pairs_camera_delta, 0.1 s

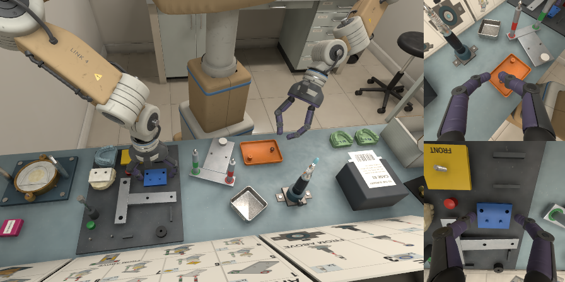R -159 97 698, -3 62 78, 99 -7 10, 70, tips 0 -42 146, 0 45 146. L 210 -24 707, -41 88 22, -81 -47 35, 12, tips 0 15 146, 0 -14 147. Base. Camera 630, 4 -63 -78

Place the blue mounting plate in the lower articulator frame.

R: position x=+0 y=+0 z=+1 rotation rx=+0.0 ry=-0.1 rz=+0.1 grip=-6 thumb thumb_x=+0 thumb_y=+5 thumb_z=+0 index index_x=+0 index_y=+0 index_z=+1 | L: position x=+0 y=+0 z=+0 grip=-1 thumb thumb_x=+0 thumb_y=+0 thumb_z=+0 index index_x=+0 index_y=-1 index_z=+0 | base forward=+0 left=+0 turn_left=+0.0
